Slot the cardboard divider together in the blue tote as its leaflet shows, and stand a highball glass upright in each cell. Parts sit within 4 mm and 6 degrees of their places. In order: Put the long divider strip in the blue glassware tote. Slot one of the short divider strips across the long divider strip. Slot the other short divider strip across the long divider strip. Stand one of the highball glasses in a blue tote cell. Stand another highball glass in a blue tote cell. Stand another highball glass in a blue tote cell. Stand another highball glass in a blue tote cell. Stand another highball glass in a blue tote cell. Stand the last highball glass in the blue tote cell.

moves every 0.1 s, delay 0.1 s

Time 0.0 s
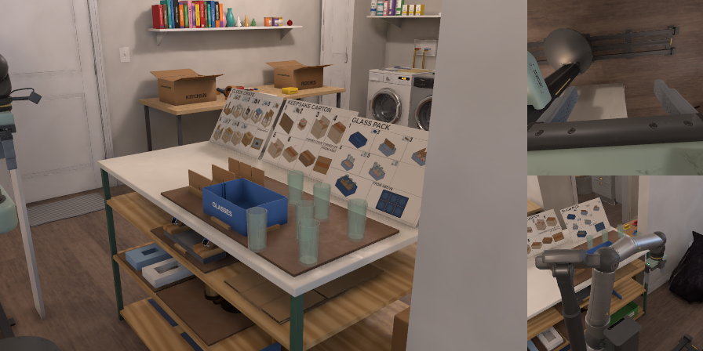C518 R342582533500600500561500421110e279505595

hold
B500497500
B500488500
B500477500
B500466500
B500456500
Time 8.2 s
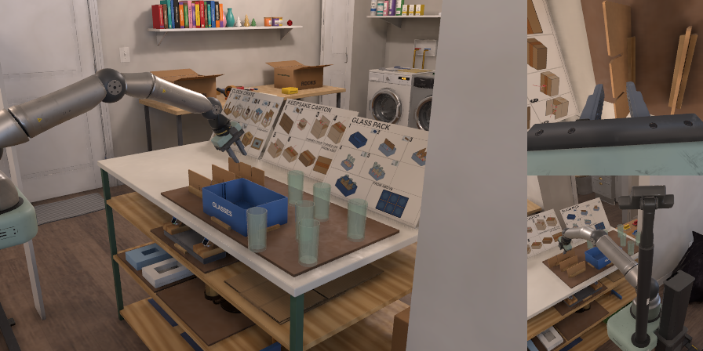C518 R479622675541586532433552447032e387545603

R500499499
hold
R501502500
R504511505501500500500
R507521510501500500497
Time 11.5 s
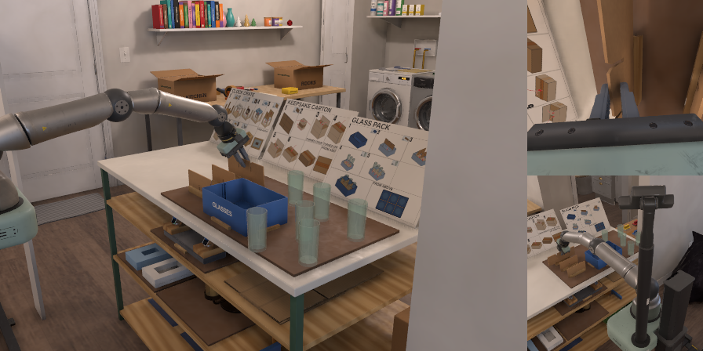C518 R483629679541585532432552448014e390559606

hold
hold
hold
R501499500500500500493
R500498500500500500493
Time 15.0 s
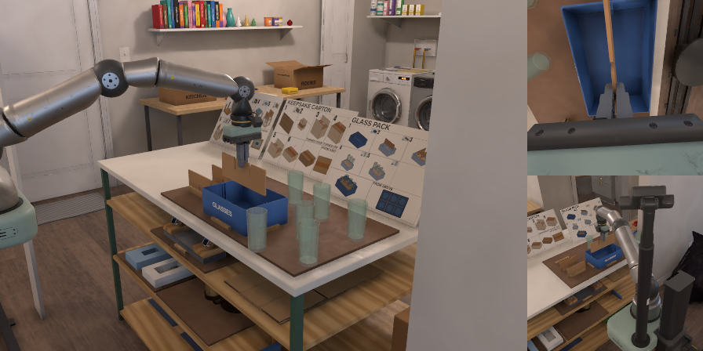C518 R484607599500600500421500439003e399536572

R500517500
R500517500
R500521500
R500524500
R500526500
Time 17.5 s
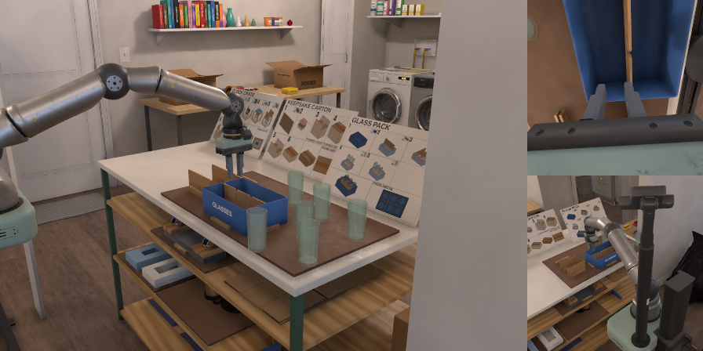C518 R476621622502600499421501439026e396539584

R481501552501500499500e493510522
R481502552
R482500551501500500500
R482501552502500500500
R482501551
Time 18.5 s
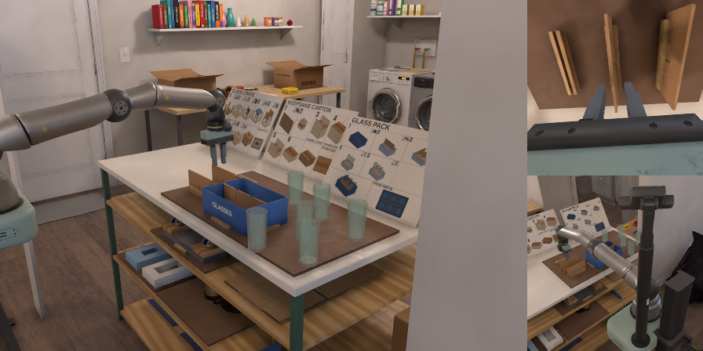C518 R459625667504600502421504439026e388560608

hold
R501507500501500500495
R500514500501500501490
R500519500
R501519501
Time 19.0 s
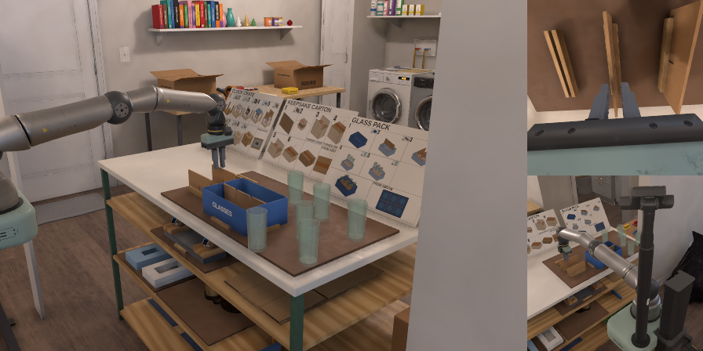C518 R459630667503600503421504439016e388562607

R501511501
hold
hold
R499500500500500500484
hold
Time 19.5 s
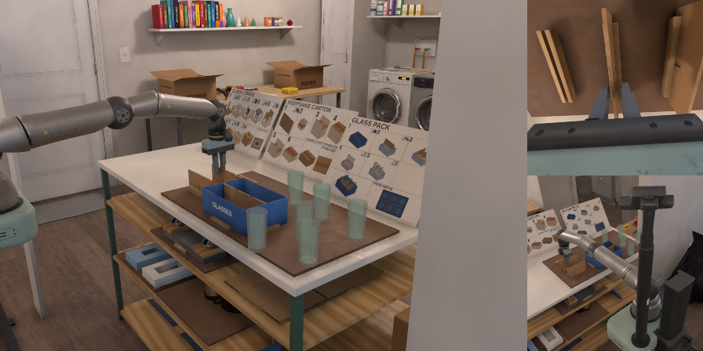C518 R459634668503600503421504439016e389566608

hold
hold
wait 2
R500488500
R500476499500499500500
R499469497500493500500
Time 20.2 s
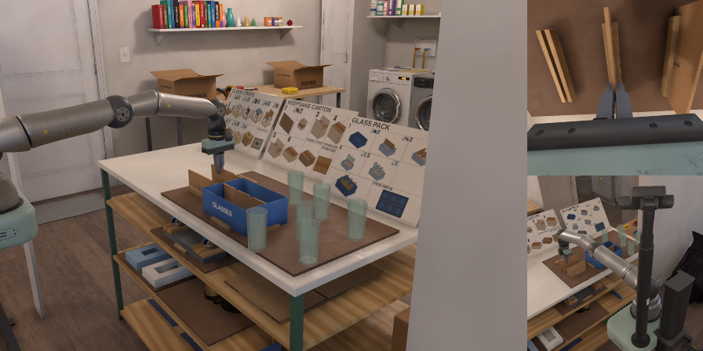C518 R459632668503600503421504439003e389564608

R499469495500487500500
R500472492500484500500
R502476488499483500500
R504481482499483500500
R505485477499483500500
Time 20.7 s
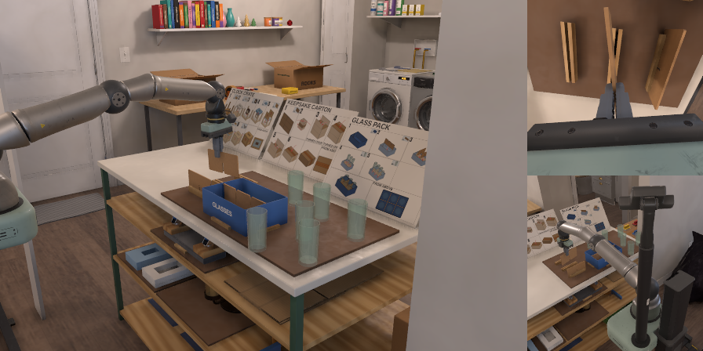C518 R459616664503600503437504422002e388552605

R506489473499483500500
R507492471499483500500
R508493469500482500500
R508493468500482501500
R508494468499483501500
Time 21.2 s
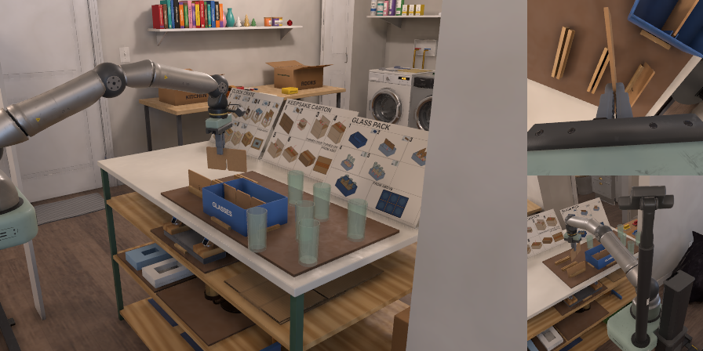C518 R463610649502600503467503406002e389539595

R508495468499483500500
R508494468500483500500
R507493468499483500500
R508494468499483500500
R508494468499482500500
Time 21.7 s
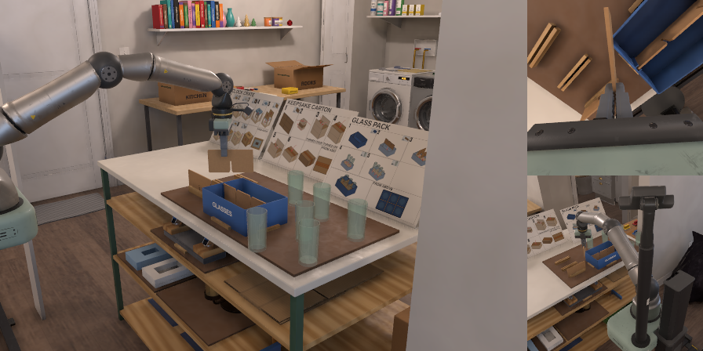C518 R467607631501600502499502400002e391531584

R508494468499482500500
R508493468499483500500
R507494468500483500500
R507496470500483500500
R506501474499483500500
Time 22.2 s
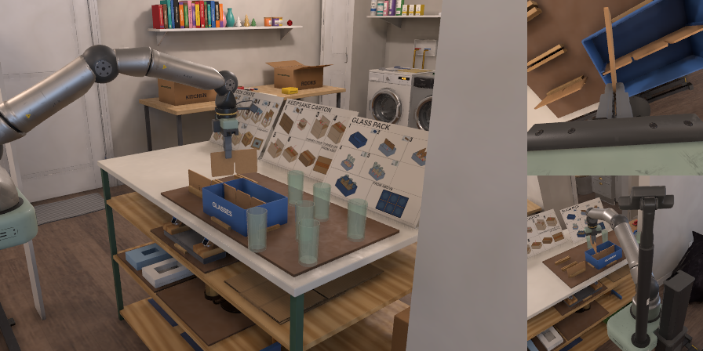C518 R472604614500600501533501406002e393526573

R505507480499483500500
R503514487499485500500
R502516494500487500500
R501511498500493500500
R500504500500498500500
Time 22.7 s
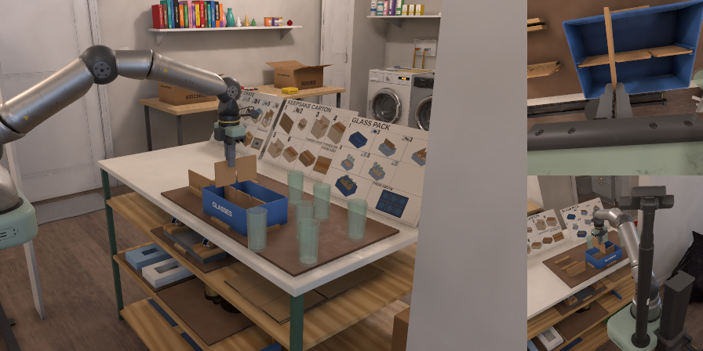C518 R474608604500600501560500420002e395527567

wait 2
R500500500
hold
R500504500
R500511500499500500500e504505498
R499516500
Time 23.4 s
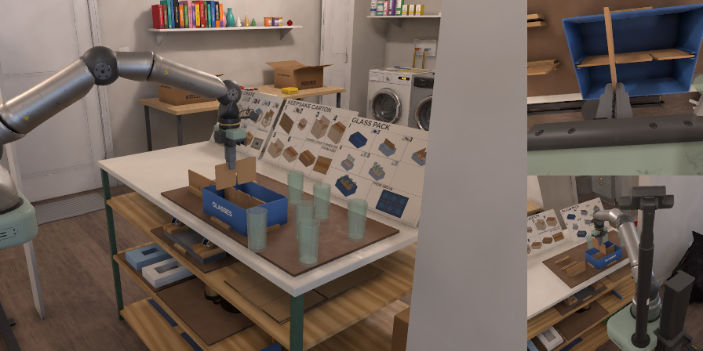C518 R474610604500600501561500421002e395527567

R500519500
R500522500
R500526500
R500527500
R500527500
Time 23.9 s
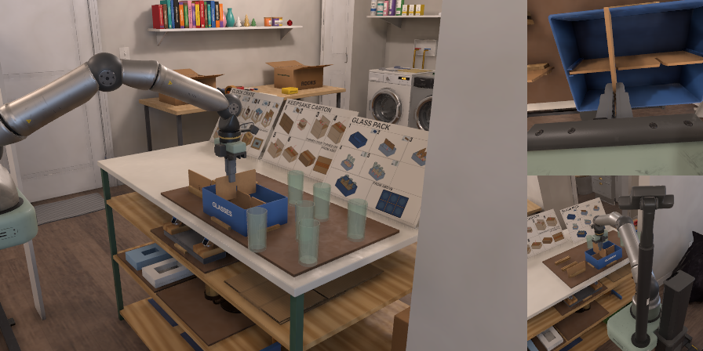C518 R474620604500600500561500421002e398532567

R500525500
R500519500
R500511500
R500504500
hold
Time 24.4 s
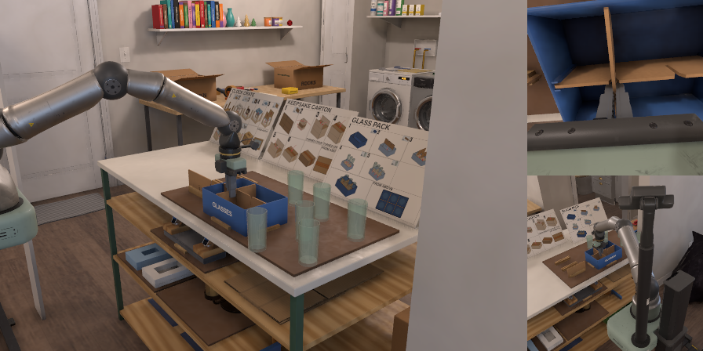C518 R474633604500600500561500421002e400537568

hold
R500501500500500501523
hold
R500501500500500500500
hold
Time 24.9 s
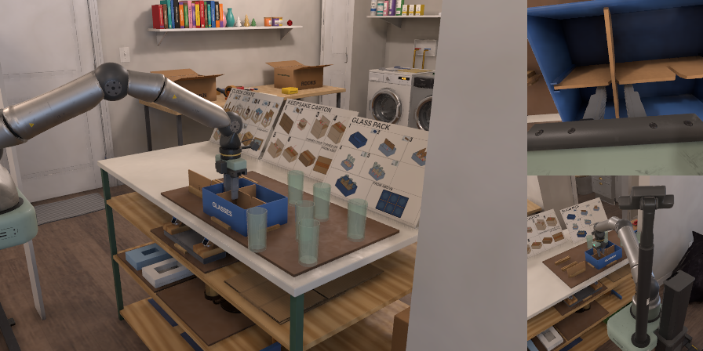C518 R474633604499600500561500421025e401537568

R500492500
R500480500
R499474501500505500500
R497476504500512500500
R494483510500516500500
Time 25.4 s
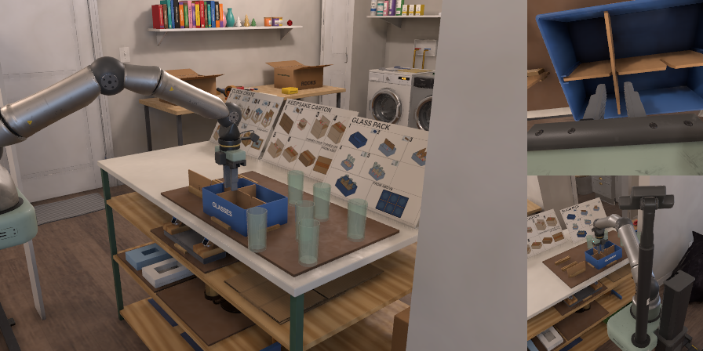C518 R474625604500600500556500417025e399534568

R489490517500518500500
R486496520500519500500
R484499523500519500500
R483500523500519500500
R484500523500519500500
